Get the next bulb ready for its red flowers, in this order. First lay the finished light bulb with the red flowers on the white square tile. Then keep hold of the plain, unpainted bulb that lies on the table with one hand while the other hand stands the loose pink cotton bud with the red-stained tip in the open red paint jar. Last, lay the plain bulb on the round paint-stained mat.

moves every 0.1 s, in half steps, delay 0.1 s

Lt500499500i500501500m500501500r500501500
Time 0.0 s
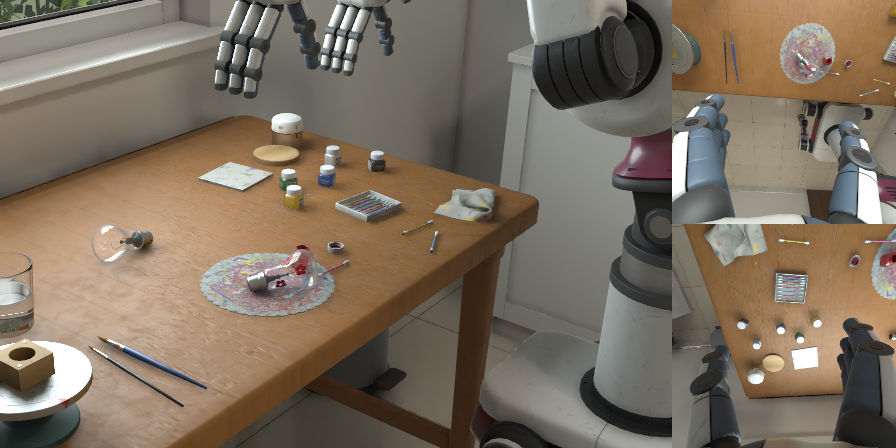C525 R510621670500600500442500418126t500425645i523574647m500574647r477574647e583533676 L480597559500600500558500582126t500576645i523426647m500426647r477426647e551512583

R510502490500494502500 L502510502504506501500t500491500i500509500m500509500r500509500
R526504475497484504500 L501524506508518500500t500488500i500512500m500512500r500512500e491496486
R543506458497472505500 L502540509514530501500t500489500i500511500m500511500r500511500e482496478
R559510443494460507500 L502554513520542502500t500496501i500501500m500501500r500501500e472494466
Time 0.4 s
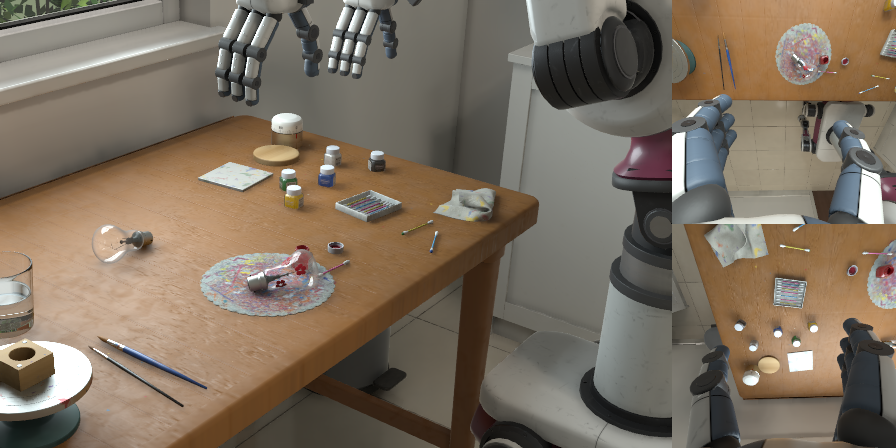C525 R515622665497600499452498412126t500425645i523574647m500574647r477574647e587529677 L480602560500600506568496574110t500565645i523437647m500437647r477437647e549512580

R567510434494454509500 L501564516524548503500t500484503i500506502m500506502r500506502e460496455
R569510430492452511500 L503568517526550503500t500500499i500501500m500501500r500501500e448506463
R572512429492452509500 L503570517526550503500t500500498i500502499m500502499r500502499e441516478
R571514431492452509500 L500568518526552503500t500499500i500501500m500501500r500501500e433526486
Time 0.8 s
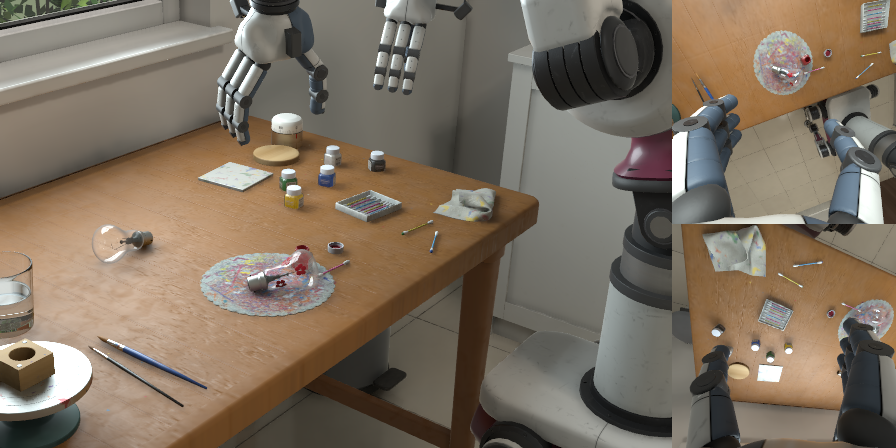C525 R531625648491599491490490401126t500425645i523574647m500574647r477574647e596523679 L481618565506597525591485538104t500561646i523440647m500440647r477440647e538513573

R569512432492454509500 L501568516526552503500t500481501i500510501m500510501r500510501e428536493
R567512434492456509500 L501568516526552503500t500495500i500503500m500503500r500503500e426542491
R554508448494464507500 L501568516526552501500t500505498i500498499m500498499r500498499e426540471
R538506463495474503500 L501568516526550501500t500511498e427540448
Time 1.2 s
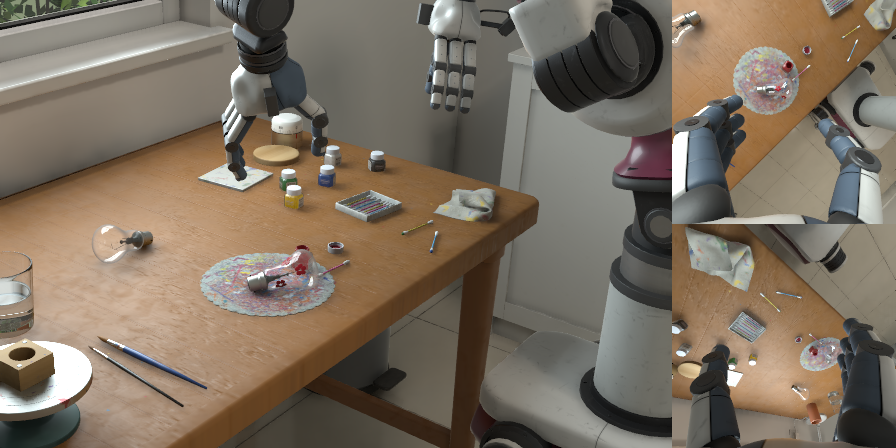C525 R543627636488598485518487403126t500425645i523574647m500574647r477574647e601521681 L481631568516591538598482502092t500554646i523444647m500444647r477444647e522521570

R521504476498484502500 L501568516526550503500e432542445
L500568518526552503500
L500568520526552503500
R500500500 L498570518526550503500
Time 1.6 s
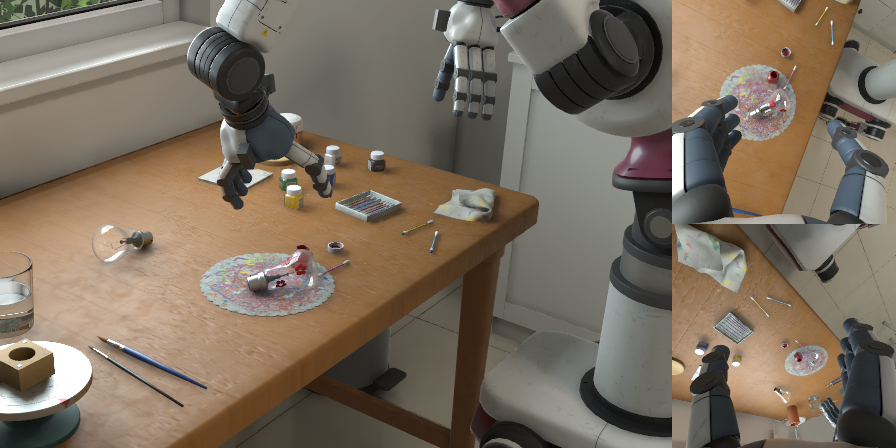C525 R546628633488598483525486404126t500425645i523574647m500574647r477574647e602521681 L482646572531583546591487462104t500561645i523440647m500440647r477440647e507532559

L498568518524548503500e445566460
L500564518522546502500e449570469
L501552515520538502500e462562484
L500538510514528501500
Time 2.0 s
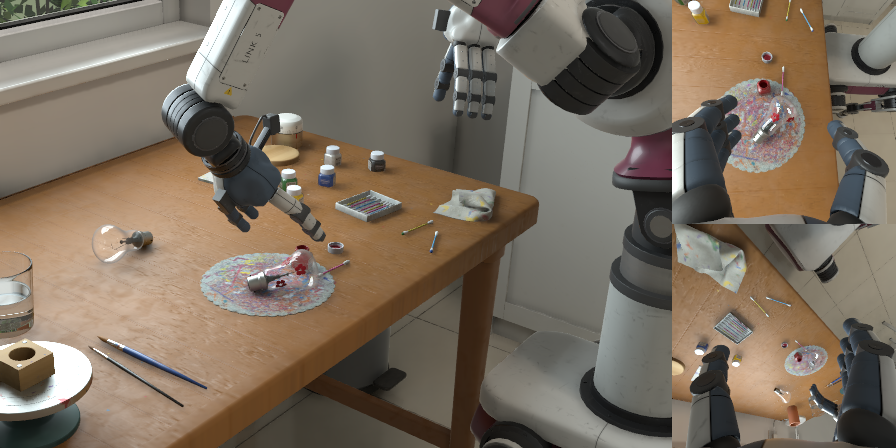C525 R546628633488598483525486404126t500425645i523574647m500574647r477574647e601520681 L482659576546576546573497432104t500562645i523440647m500440647r477440647e496547553

L499520506508516502500
L502508502
hold
hold
